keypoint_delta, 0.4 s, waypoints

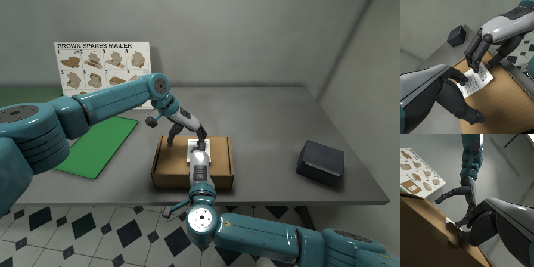R -5 475 375, 3 64 77, 2 -77 64, 19, tips 15 28 124, 20 62 125, 3 63 125. L -49 477 434, -15 99 -6, -98 -15 -14, 83, tips 15 3 124, 21 -96 125, 4 -94 125. Base. Head 0 45. Camera 1380, 0 70 71, 100 0 0

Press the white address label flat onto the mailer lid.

R499500500501508494502494506t501493500i500501500m500501500 L501511500488495496499503497i500500500m500488501 B500500500 E501500
